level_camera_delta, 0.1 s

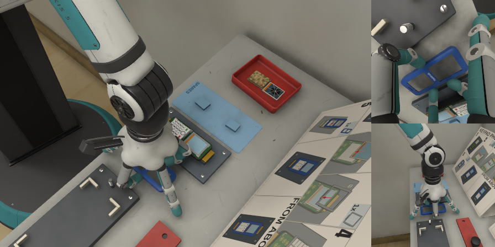R -54 643 294, 0 100 0, 67 0 75, 50, tips 0 -33 135, 94 -31 144, 19 27 134, -19 27 134, -99 -32 141. Camera 658, 2 85 52, 100 -2 0

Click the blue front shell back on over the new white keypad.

R500499500500500500485t500503498i507498495m498497499r501497499l497499497
